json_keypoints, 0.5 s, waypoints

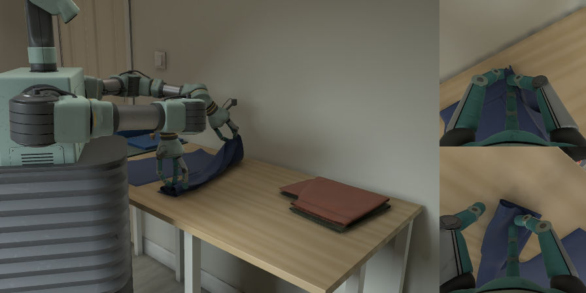R 360 185 42, 6 -9 -99, -57 82 -11, 39, tips 0 -59 147, 10 6 147, -10 6 147. L 645 461 119, 66 7 -75, 45 -83 32, 10, tips 0 -4 138, 12 -12 149, -13 -11 149. Base. Camera 245 -1090 519, 20 94 -27, 98 -21 1
{"right": {"points": [353.1, 196.3, 160.9, 377.1, 161.2, 44.9, 343.7, 209.2, 38.4], "thumb": [0.0, -59.5, 146.6], "index": [9.6, 6.2, 146.8], "middle": [-9.7, 6.1, 146.8]}, "left": {"points": [565.2, 452.4, 209.1, 651.3, 448.6, 124.3, 637.9, 473.2, 114.7], "thumb": [0.0, -3.8, 138.3], "index": [12.5, -11.9, 148.7], "middle": [-13.1, -11.4, 148.6]}, "base": [0.0, 0.0, 0.000]}

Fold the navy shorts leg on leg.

{"right": {"points": [352.5, 196.2, 157.3, 376.6, 160.8, 41.3, 342.9, 209.3, 34.7], "thumb": [0.0, -59.7, 147.1], "index": [9.7, 6.3, 146.7], "middle": [-9.7, 6.3, 146.7]}, "left": {"points": [565.2, 452.3, 209.1, 649.2, 452.5, 122.8, 640.1, 469.2, 116.3], "thumb": [0.0, -6.9, 136.6], "index": [9.7, -6.1, 146.9], "middle": [-9.7, -6.0, 146.9]}}
